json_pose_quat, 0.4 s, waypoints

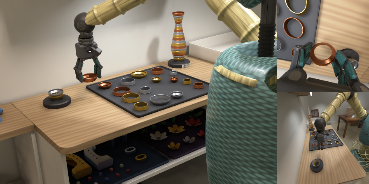R 859 75 112, 8 -2 -100, 16 99 -1, 72. Camera -550 918 669, 73 -57 -37, -63 -77 -5
{"arm": {"position": [0.859, 0.075, 0.112], "rotation": [0.040, 0.082, 0.996, -0.006], "gripper": 0.072}}

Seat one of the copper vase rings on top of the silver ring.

{"arm": {"position": [0.904, 0.164, 0.114], "rotation": [0.045, 0.091, 0.995, -0.003], "gripper": 0.070}}
